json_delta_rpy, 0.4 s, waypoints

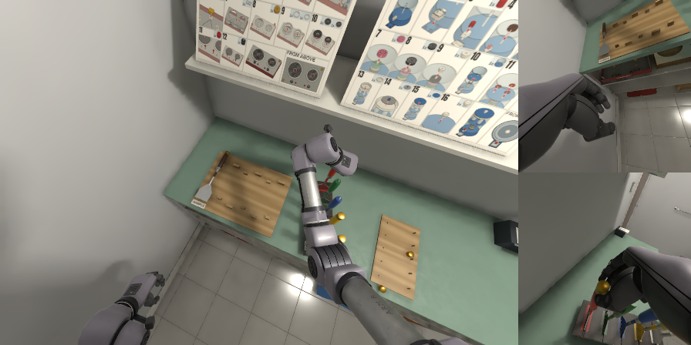R 553 -350 323, 31 -12 -94, -36 -93 -1, 23, tips 14 27 124, 22 65 126, 5 66 126, -12 42 56, -28 40 51. L 195 337 214, -21 0 -98, -98 4 21, 26, tips 15 -26 124, 22 -68 126, 5 -68 126, -11 -40 66, -27 -38 59. Base. Camera 222 -7 993, 44 -5 -90, -11 -99 0

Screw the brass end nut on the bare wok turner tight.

{"right": {"position": {"x": -0.8, "y": -1.3, "z": 0.3}, "rotation": {"roll": -0.5, "pitch": -0.2, "yaw": 54.6}, "grip": 0.33, "thumb": {"thumb_x": 0.0, "thumb_y": -3.8, "thumb_z": 0.1}, "index": {"index_x": 0.0, "index_y": 5.0, "index_z": 0.0}, "middle": {"middle_x": 0.0, "middle_y": 4.0, "middle_z": 0.0}, "ring": {"ring_x": 0.2, "ring_y": -2.2, "ring_z": 8.8}, "little": {"little_x": 1.1, "little_y": -2.3, "little_z": 7.6}}, "left": {"position": {"x": -0.3, "y": -0.4, "z": -0.1}, "thumb": {"thumb_x": 0.0, "thumb_y": 0.1, "thumb_z": 0.0}, "index": {"index_x": 0.2, "index_y": 0.0, "index_z": 0.0}, "middle": {"middle_x": 0.0, "middle_y": -0.1, "middle_z": 0.0}, "ring": {"ring_x": -0.2, "ring_y": 0.0, "ring_z": -0.5}, "little": {"little_x": -0.3, "little_y": -0.1, "little_z": -0.6}}}
